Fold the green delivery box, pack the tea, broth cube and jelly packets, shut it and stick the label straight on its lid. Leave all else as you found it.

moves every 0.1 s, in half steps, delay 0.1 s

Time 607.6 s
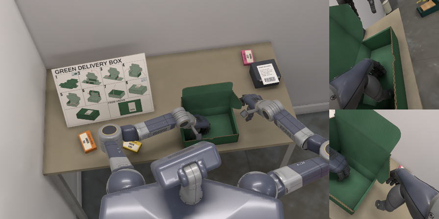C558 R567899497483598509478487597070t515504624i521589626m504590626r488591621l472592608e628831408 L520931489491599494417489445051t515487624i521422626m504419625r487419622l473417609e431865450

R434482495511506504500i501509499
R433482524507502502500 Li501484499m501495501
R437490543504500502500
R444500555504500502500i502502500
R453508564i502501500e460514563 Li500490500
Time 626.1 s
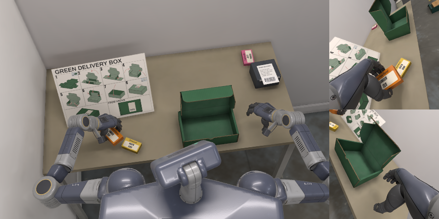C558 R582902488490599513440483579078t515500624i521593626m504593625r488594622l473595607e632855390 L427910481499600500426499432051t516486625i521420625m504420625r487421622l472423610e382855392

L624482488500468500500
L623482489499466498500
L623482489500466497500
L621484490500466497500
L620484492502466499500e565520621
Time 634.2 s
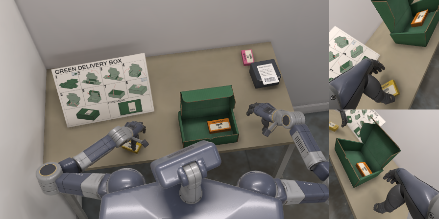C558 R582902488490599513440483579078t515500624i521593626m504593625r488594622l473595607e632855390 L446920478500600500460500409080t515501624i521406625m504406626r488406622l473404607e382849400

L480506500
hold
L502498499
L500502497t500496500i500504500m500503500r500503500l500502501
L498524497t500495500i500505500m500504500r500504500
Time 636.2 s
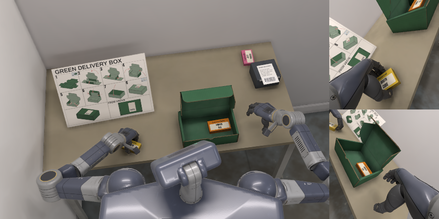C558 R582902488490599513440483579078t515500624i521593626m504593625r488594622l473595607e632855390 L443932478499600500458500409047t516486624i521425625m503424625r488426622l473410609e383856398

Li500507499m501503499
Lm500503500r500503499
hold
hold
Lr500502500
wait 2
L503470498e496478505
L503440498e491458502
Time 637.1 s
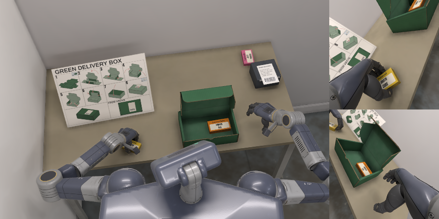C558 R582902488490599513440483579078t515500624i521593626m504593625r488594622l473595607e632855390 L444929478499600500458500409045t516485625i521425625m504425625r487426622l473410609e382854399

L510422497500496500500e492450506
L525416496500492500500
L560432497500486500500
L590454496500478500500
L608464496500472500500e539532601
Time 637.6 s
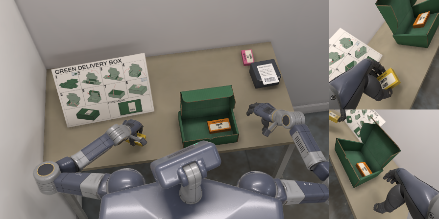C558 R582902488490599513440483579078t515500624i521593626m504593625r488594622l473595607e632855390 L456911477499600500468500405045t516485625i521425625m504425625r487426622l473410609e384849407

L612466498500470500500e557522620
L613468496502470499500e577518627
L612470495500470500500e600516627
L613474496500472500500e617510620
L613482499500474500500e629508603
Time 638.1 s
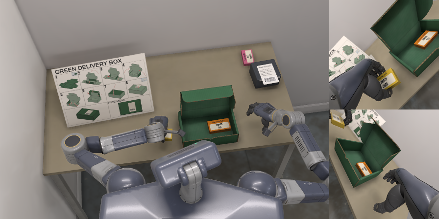C558 R582902488490599513440483579078t515500624i521593626m504593625r488594622l473595607e632855390 L487903477499600500496500400045t516485625i521425625m504425625r487426622l473410609e408854440

L614492504500476500500e634506583
L613500509500478500500e633502565
L605508528502486499500e618504543
L588516549502494499500e594504524
L554534567e557510509
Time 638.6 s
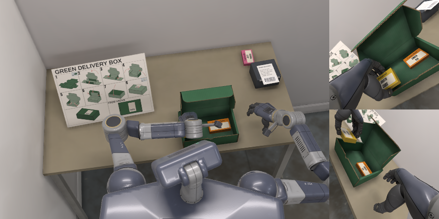C558 R582902488490599513440483579078t515500624i521593626m504593625r488594622l473595607e632855390 L514903482499600500512500401045t516485625i521425625m504425625r487426622l473410609e436855455

L520546575e528514501
L502532549502500499500e509512498
L495510516e500502500
hold
hold
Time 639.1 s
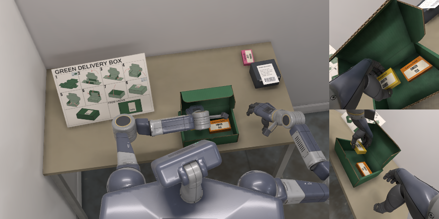C558 R582902488490599513440483579078t515500624i521593626m504593625r488594622l473595607e632855390 L519911494499600500513500401045t516485625i521425625m504425625r487426622l473410609e445857456

hold
Lt499488498m500503499r501503499
hold
hold
hold
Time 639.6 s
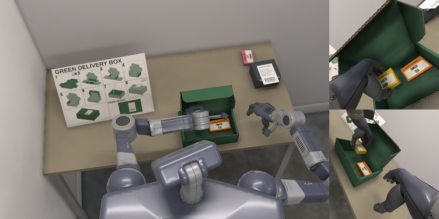C558 R582902488490599513440483579078t515500624i521593626m504593625r488594622l473595607e632855390 L519911494499600500513500401045t516485624i521425625m504425625r488426621l473410609e445857456

L500514503
L500532507
L500538507r500502500
L502536509
L502536509
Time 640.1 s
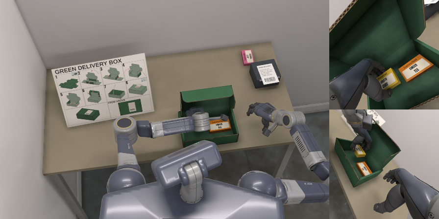C558 R582902488490599513440483579078t515500624i521593626m504593625r488594622l473595607e632855390 L520919496499600500513500401045t515485624i521425625m504425625r488426622l473410609e446861455

L500536507
L495536504e499512496
L490534500e496510495
L489532499e495514494
L492528499e498514494
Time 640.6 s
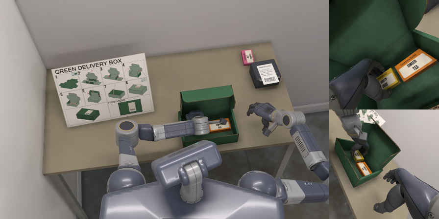C558 R582902488490599513440483579078t515500624i521593626m504593625r488594622l473595607e632855390 L519929498499600500513500401045t515485624i521425625m504425625r488426622l473410609e446865453

L496518498e500508497
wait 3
Lt500491499i500505499m500502499r500502500
Lt500497500i500502500m500501500r500501500
Lt500501500i500499500m500499500r500499500l500499500
Lt500502500i500498500m500498500r500498500l500498499
Lt500503500i500497500m500497500r500496500l500496499
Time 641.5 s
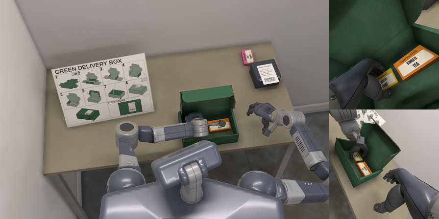C558 R582902488490599513440483579078t515500624i521593626m504593625r488594622l473595607e632855390 L519931498500600500513500401048t515487624i521424625m504424625r488425622l473410609e446866453

Lt500504500i500496500m500496500r500496500l500495498
Lt500504500i500493500m500493500r500492500
Lt500502500l500499500
Ll500502501
Ll500505502
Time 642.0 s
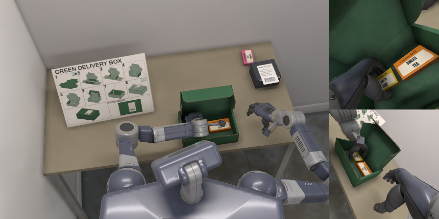C558 R582902488490599513440483579078t515500624i521593626m504593625r488594622l473595607e632855390 L519931498500600500513500401059t515491624i521416625m504416625r488416622l473405607e446866453

Ll500505502
Ll500505501
L499492498
L498474497
L498454494
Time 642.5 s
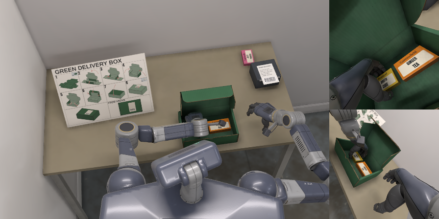C558 R582902488490599513440483579078t515500624i521593626m504593625r488594622l473595607e632855390 L519930498500600500513500401060t515491624i521416625m504416625r488415622l473413609e446866453

L499432486e492470509
L502412470e494460512
L505408448e496462511
L507418437e502470509
L504450456
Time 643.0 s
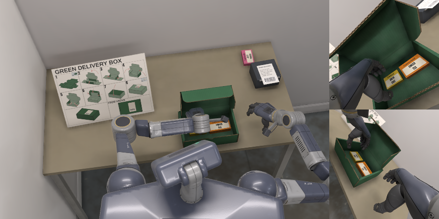C558 R582902488490599513440483579078t515500624i521593626m504593625r488594622l473595607e632855390 L520907488500600501513501401060t515491624i521416625m504416625r488415622l473413609e445856456

L499484483
hold
hold
R485498471 L489500476
R475498448e506492465 L480498457
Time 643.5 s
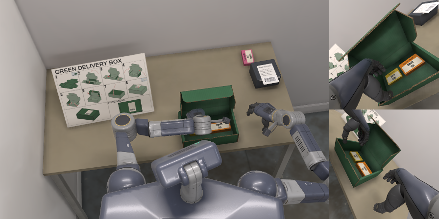C558 R581902486490599513440483579078t515500624i521593626m504593625r488594622l473595607e632855388 L519905484499600500513500401060t515491624i521416625m504416625r488415622l473413609e444856456

R480496460 L484498467
L493498488
hold
hold
hold
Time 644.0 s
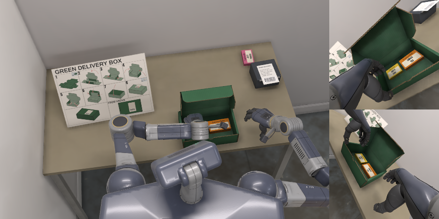C558 R579902482490599513441483579078t515500624i521593626m504593625r488594622l473595607e633854385 L518905480499600500513500401060t515491624i521416625m504416625r488415622l473413609e443857456

hold
L498498494
R496496495
hold
L499498498
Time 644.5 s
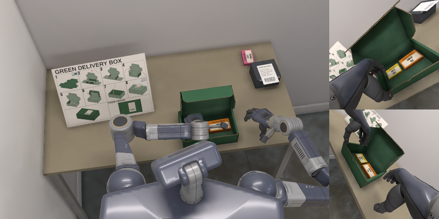C558 R578901481490599513440483579078t515500624i521593626m504593625r488594622l473595607e633853384 L518905480499600500513500401060t515491624i521416625m504416625r488415622l473413609e443857456

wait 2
B500499502
B499495506
B498488511
B497482517
B496476523
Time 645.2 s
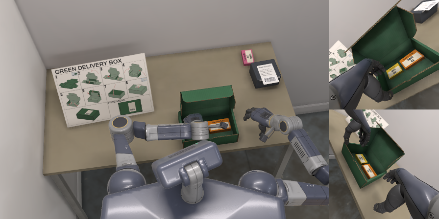C558 R578901482490599513438483577078t515500624i521593626m504593625r488594622l473595607e636853388 L517905479500600500515500401060t515491624i521416625m504416625r488415622l473413609e444857453

R503500498 B496471529
B495466534
B494461539
B494456543
B494452547
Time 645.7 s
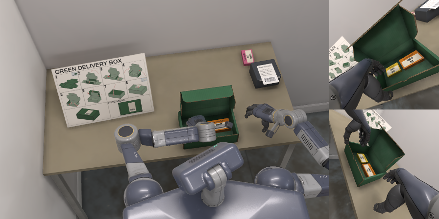C558 R581901487488599512430483570078t515500624i521593626m504593625r488594622l473595607e648853398 L521905477500600500526500403060t515491624i521416625m504416625r488415622l473413609e450857443

B493448552
B493445556
B493442558
B493439560
B492436562
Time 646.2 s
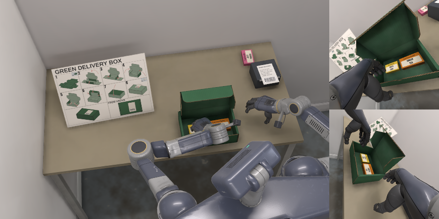C558 R583901496486599509418483554078t515500624i521593626m504593625r488594622l473595607e667853423 L526905474499600500545500411060t515491624i521416625m504416625r488415622l473413609e464857426

B492435564
B492435565
B493434566
B493434566
B492435565
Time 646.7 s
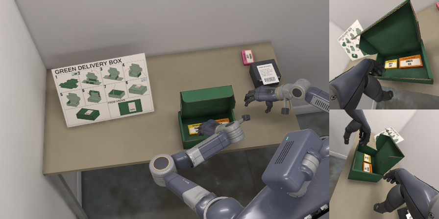C558 R584901509484599505406483530078t515500624i521593626m504593625r488594622l473595607e685853465 L535905472499600500568500427060t515491624i521416625m504416625r488415622l473413609e490857408

B492437563
B493438561
B493440559
B493443557
B493447553
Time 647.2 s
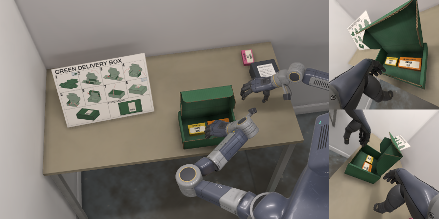C558 R581901518483599501402483508078t515500624i521593626m504593625r488594622l473595607e689853494 L542905472499600500582500443060t515491624i521416625m504416625r488415622l473413609e509857401

B493450549
B493454545
B494459541
B495464536
B496469531
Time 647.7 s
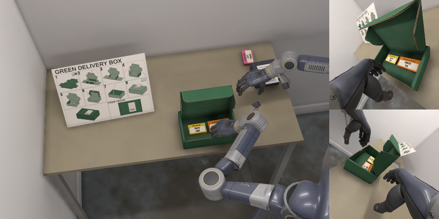C558 R578901526483599498402483490078t515500624i521593626m504593625r488594622l473595607e689853522 L548905474499600500591500459060t515491624i521416625m504416625r488415622l473413609e529857397

B496475526
B497480520
B498486514
B499492508
hold
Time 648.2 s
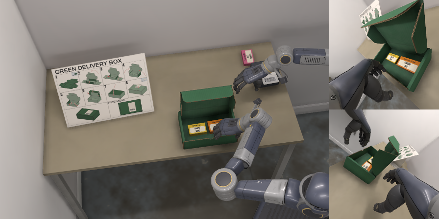C558 R575901530483599496403483481078t515500624i521593626m504593625r488594622l473595607e686853537 L550905475499600500595500468060t515491624i521416625m504416625r488415622l473413609e539857396

hold
hold
hold
hold
hold
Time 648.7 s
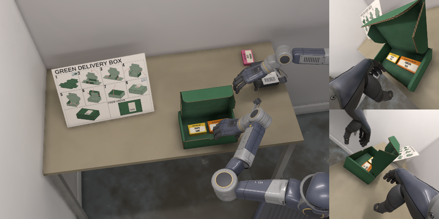C558 R575901530484599497403483481078t515500624i521593626m504593625r488594622l473595607e686853537 L550905475500600500595500468060t515491624i521416625m504416625r488415622l473413609e539857397

hold
hold
Re497494502
Re496466508
Re494440512
